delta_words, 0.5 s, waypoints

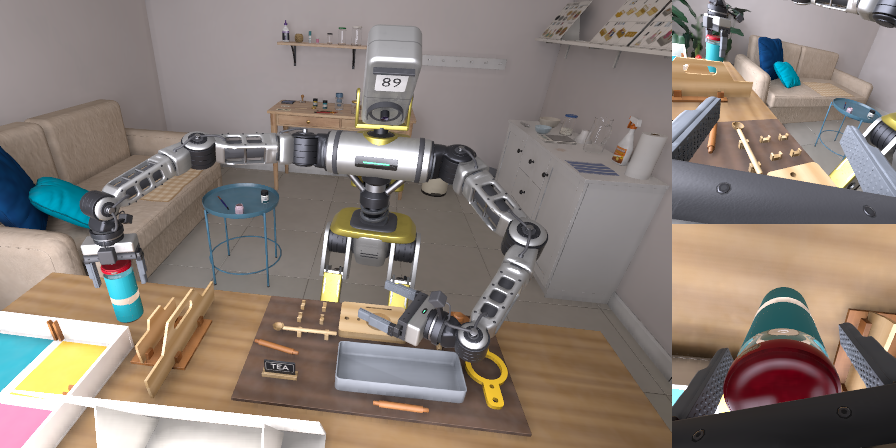R -521 601 767, 0 100 0, 98 0 22, 96. L 115 538 648, -82 0 57, 57 0 82, 110. Base. Camera 720, 2 48 88, 100 -4 0

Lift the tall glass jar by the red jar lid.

R right 0 close 40 B500500500
